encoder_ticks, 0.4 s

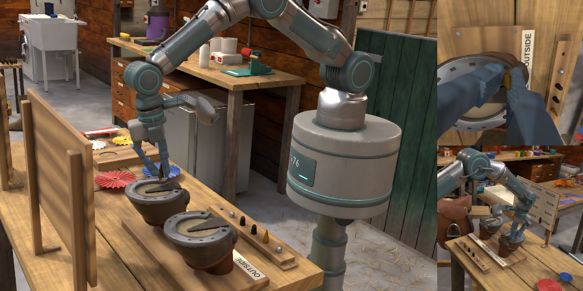R joints -8 53 73 3 65 -75, 653 96 140, -21 3 -98, -97 15 21, 10. Torso joints 341. Base. Camera 1004 1180 622, -40 -85 -34, -91 40 5
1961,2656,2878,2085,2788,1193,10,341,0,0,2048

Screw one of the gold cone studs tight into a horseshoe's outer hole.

1992,2614,2963,2196,2674,1709,0,341,0,0,2048
